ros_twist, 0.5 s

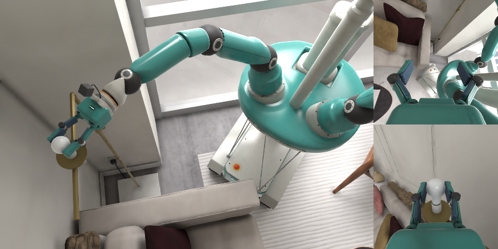R 770 -430 1393, 100 -6 4, -6 -100 0, 40. L 365 289 1335, 36 -72 -60, -67 -64 37, 96. Camera 800 -40 2063, -33 -23 -91, -56 83 -1

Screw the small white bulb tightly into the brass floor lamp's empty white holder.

right_twist: {linear: {x: 0.000, y: 0.003, z: -0.003}, angular: {x: -0.01, y: 0.01, z: -0.75}}
right_gripper: {position: 0.031}
left_twist: {linear: {x: 0.000, y: 0.000, z: 0.000}, angular: {x: 0.00, y: 0.00, z: 0.00}}
left_gripper: {position: 0.096}
